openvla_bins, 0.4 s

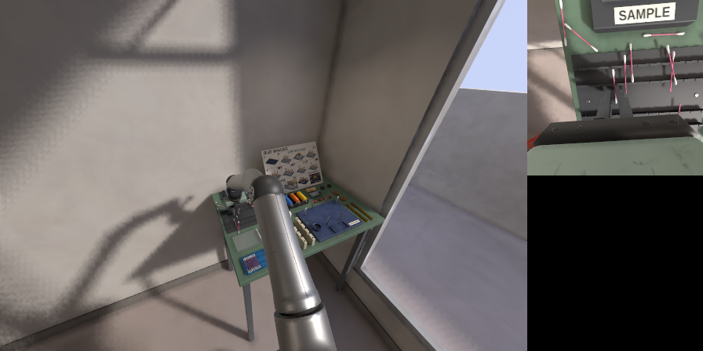R -155 202 974, -7 75 66, 91 -23 36, 11. Base. Camera 719, 0 -85 -53

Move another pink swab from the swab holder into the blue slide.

128 135 134 128 128 128 26 128 128 128
